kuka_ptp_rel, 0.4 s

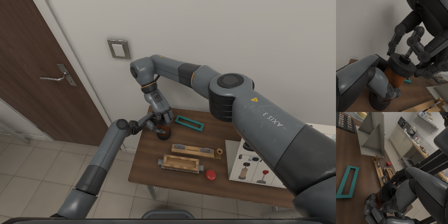R joints 81 4 -87 30 -82 111 7, 512 21 158, 0 -2 -100, -82 -57 1, 57, tips 17 8 124, 27 80 125, 6 82 124, -13 40 59. L joints 1 12 -15 96 72 -48 6, 515 15 82, -15 -89 -43, -98 17 -2, 42, tips 17 -13 123, 26 -69 124, 6 -73 124, -14 -43 56. Torso joints 802. Base. Head 0 53. Camera 124 0 699, 61 0 -79, 0 -100 0

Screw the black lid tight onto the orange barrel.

R: PTP_REL {A1 -6.96, A2 8.70, A3 9.40, A4 6.70, A5 9.35, A6 -8.97, A7 35.52}
R: GRIP(41.7)
R: SET_middle({middle_x 0.0, middle_y 0.3, middle_z 1.0})
L: PTP_REL {A1 0.01, A2 0.03, A3 0.08, A4 -0.04, A5 0.14, A6 -0.06, A7 -0.08}
L: GRIP(26.8)
